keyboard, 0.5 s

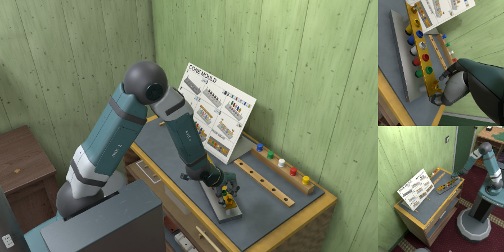R 123 951 848, 22 96 -18, 65 -1 76, 30, tips 15 16 124, 15 77 125, 7 44 74. Base. Camera 1918, -1 60 80, 100 1 0

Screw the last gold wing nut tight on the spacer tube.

> a1 r2 s1 i3 e7 j4
